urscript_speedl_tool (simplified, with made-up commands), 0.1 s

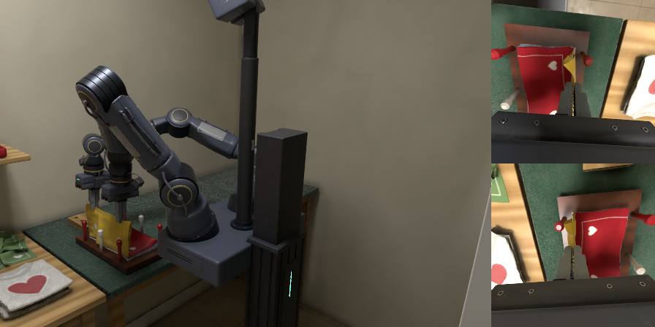R -522 518 1225, -4 100 -5, 62 7 78, 2. L -396 518 1124, -4 100 -5, -62 -6 -78, 2. Base. Camera 680, 1 27 96, 100 -4 0

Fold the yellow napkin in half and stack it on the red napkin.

right: speedl(in_tool([0.000, 0.058, 0.033, 0.33, -0.01, 0.00]), a=5)
right: rq_move(254)
left: speedl(in_tool([0.002, -0.056, 0.031, -0.35, -0.01, -0.01]), a=5)
left: rq_move(255)
set_base([0.000, 0.000, 0.00])
